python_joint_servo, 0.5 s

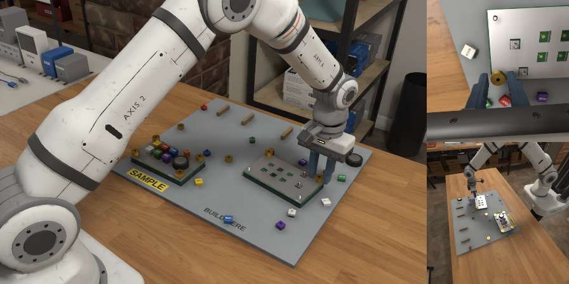R joints 16 46 88 0 45 166, 641 -173 903, 0 -1 -100, 4 100 -1, 27. Torso joints 539. Base. Camera -94 -450 1508, 64 52 -57, 63 -78 0
arm.servo_j([0.288, 0.805, 1.543, -0.008, 0.788, 2.896])
arm.gripper.move(0.027)
torso.move(0.539)
base.move(0.000, 0.000, 0.000)

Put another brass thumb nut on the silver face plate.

arm.servo_j([0.154, 0.731, 1.623, -0.004, 0.779, 2.370])
arm.gripper.move(0.033)
